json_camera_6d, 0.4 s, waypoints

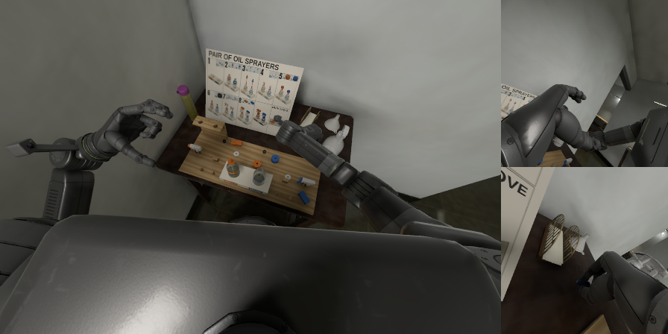R 273 -120 770, 32 38 87, 80 -59 -3, 0, tips 15 36 124, 17 52 126, 6 44 67, -10 40 59, -21 40 54. L -188 -58 333, 93 34 -16, -33 94 10, 87, tips 15 4 124, 23 -97 126, 7 -98 126, -10 -40 66, -21 -39 59. Base. Head 4 64. Camera 1427, 0 -44 -90
{"right": {"position": [0.273, -0.120, 0.770], "rotation": [-0.502, -0.708, 0.497, 0.804, -0.594, -0.034], "gripper": 0.000, "thumb": [0.015, 0.036, 0.124], "index": [0.017, 0.052, 0.126], "middle": [0.006, 0.044, 0.067], "ring": [-0.010, 0.040, 0.059], "little": [-0.021, 0.040, 0.054]}, "left": {"position": [-0.188, -0.058, 0.333], "rotation": [-0.184, 0.036, -0.982, -0.332, 0.939, 0.096], "gripper": 0.087, "thumb": [0.015, 0.004, 0.124], "index": [0.023, -0.097, 0.126], "middle": [0.007, -0.098, 0.126], "ring": [-0.010, -0.040, 0.066], "little": [-0.021, -0.039, 0.059]}, "base": [0.000, 0.000, 0.000], "head": [0.065, 1.110]}

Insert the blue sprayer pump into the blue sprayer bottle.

{"right": {"position": [0.267, -0.127, 0.755], "rotation": [-0.501, -0.707, 0.499, 0.804, -0.594, -0.034], "gripper": 0.001, "thumb": [0.016, 0.047, 0.120], "index": [0.019, 0.041, 0.122], "middle": [0.006, 0.045, 0.064], "ring": [-0.010, 0.042, 0.056], "little": [-0.021, 0.041, 0.052]}, "left": {"position": [-0.188, -0.058, 0.333], "rotation": [-0.184, 0.037, -0.982, -0.331, 0.939, 0.097], "gripper": 0.087, "thumb": [0.015, 0.004, 0.124], "index": [0.023, -0.098, 0.125], "middle": [0.007, -0.098, 0.126], "ring": [-0.010, -0.040, 0.066], "little": [-0.022, -0.039, 0.059]}, "base": [0.000, 0.000, 0.000], "head": [0.064, 1.110]}
